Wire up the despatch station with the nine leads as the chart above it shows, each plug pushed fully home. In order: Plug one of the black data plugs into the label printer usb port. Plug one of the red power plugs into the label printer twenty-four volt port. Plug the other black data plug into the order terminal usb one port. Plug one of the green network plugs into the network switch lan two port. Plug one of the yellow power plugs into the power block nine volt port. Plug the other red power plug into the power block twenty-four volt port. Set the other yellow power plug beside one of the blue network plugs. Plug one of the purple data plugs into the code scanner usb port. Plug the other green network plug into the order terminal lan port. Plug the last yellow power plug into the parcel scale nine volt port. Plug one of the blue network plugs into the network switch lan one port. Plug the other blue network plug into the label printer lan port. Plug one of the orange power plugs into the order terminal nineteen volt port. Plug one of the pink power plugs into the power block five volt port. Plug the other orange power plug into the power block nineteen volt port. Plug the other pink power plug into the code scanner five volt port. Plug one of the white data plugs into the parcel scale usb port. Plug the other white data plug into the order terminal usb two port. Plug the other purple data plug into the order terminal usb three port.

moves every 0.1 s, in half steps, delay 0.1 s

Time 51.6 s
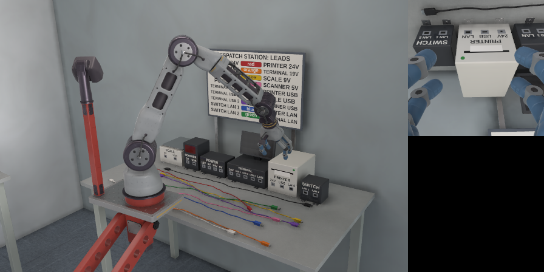C518 R578652644526591534420500560080t518452647i518548647m482548647r482452647e484542621

R595500430
R571502447
R545500468
R520498485
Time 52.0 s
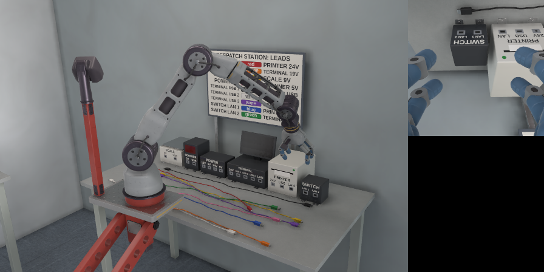C518 R593653633526591534420500560080t518452647i518548647m482548647r482452647e495549616

hold
hold
hold
R500518500496500502500t500502500i500499500m500499500r500502500
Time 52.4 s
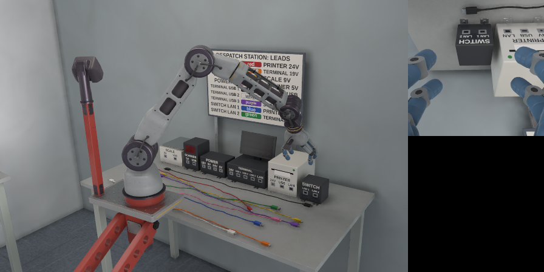C518 R594652632526591534420500561080t518452647i518548647m482548647r482452647e495549616

R503540500493498507500t500505500i500495500m500495500r500505500
R507574497485498511500t500508500i500492500m500492500r500508500
R506600495479498517500t500510500i500490500m500490500r500510500
R508618496475498519500t500510500i500489500m500489500r500511500
